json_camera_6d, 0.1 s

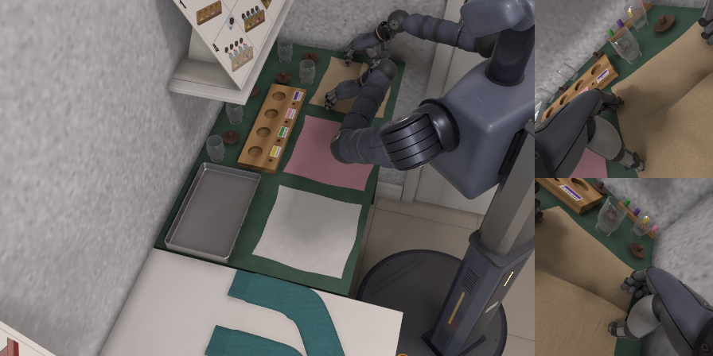R 325 -398 2010, 4 61 80, -95 -24 22, 61, tips 15 10 125, 21 86 126, 4 86 126, -13 87 122, -28 88 109. L 261 -237 1891, 3 61 79, 94 26 -24, 96, tips 15 10 124, 21 -104 125, 4 -104 125, -13 -103 122, -28 -101 104. Base. Camera 1372, -5 -61 -79
{"right": {"position": [0.325, -0.398, 2.010], "rotation": [-0.322, 0.760, -0.564, -0.946, -0.236, 0.222], "gripper": 0.061, "thumb": [0.015, 0.010, 0.125], "index": [0.021, 0.086, 0.126], "middle": [0.004, 0.086, 0.126], "ring": [-0.013, 0.087, 0.122], "little": [-0.028, 0.088, 0.109]}, "left": {"position": [0.261, -0.237, 1.891], "rotation": [0.352, -0.748, 0.563, 0.936, 0.260, -0.239], "gripper": 0.096, "thumb": [0.015, 0.010, 0.124], "index": [0.021, -0.104, 0.125], "middle": [0.004, -0.104, 0.125], "ring": [-0.013, -0.103, 0.122], "little": [-0.028, -0.101, 0.104]}, "base": [0.000, 0.000, 0.000]}

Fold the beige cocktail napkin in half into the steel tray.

{"right": {"position": [0.326, -0.397, 2.012], "rotation": [-0.323, 0.759, -0.565, -0.946, -0.236, 0.223], "gripper": 0.096, "thumb": [0.017, -0.020, 0.119], "index": [0.021, 0.102, 0.125], "middle": [0.004, 0.103, 0.125], "ring": [-0.012, 0.101, 0.122], "little": [-0.027, 0.101, 0.105]}, "left": {"position": [0.261, -0.236, 1.892], "rotation": [0.352, -0.748, 0.563, 0.936, 0.259, -0.240], "gripper": 0.096, "thumb": [0.015, 0.009, 0.124], "index": [0.021, -0.104, 0.125], "middle": [0.005, -0.104, 0.125], "ring": [-0.013, -0.104, 0.122], "little": [-0.028, -0.103, 0.104]}, "base": [0.000, 0.000, 0.000]}
